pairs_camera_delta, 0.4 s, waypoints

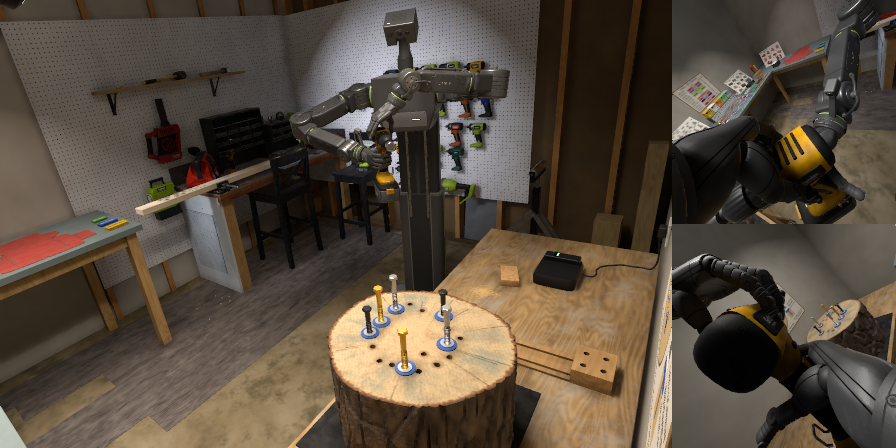R 199 -247 1429, 97 -2 -22, -19 49 -85, 50, tips 11 -10 99, 19 58 92, 4 48 89, -10 49 91, -20 57 85. L 157 -303 1398, 11 83 54, 99 -16 4, 47, tips 12 -9 105, 18 -69 106, 3 -69 105, -10 -70 102, -23 -83 88. Base. Camera 1566, -12 -92 -38

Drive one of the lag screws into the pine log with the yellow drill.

R: position x=+2 y=-2 z=+2 rotation rx=-0.1 ry=-0.4 rz=+0.0 grip=-50 thumb thumb_x=+15 thumb_y=+78 thumb_z=-31 index index_x=-2 index_y=-19 index_z=-50 middle middle_x=+1 middle_y=-10 middle_z=-44 ring ring_x=+2 ring_y=-14 ring_z=-49 little little_x=+2 little_y=-24 little_z=-47 | L: position x=-1 y=-6 z=-2 rotation rx=-0.1 ry=+0.0 rz=+0.1 grip=-15 thumb thumb_x=+3 thumb_y=-36 thumb_z=-10 index index_x=-1 index_y=+19 index_z=-4 middle middle_x=+1 middle_y=+10 middle_z=-2 ring ring_x=+0 ring_y=+4 ring_z=-1 | base forward=+0 left=+0 turn_left=+0.0
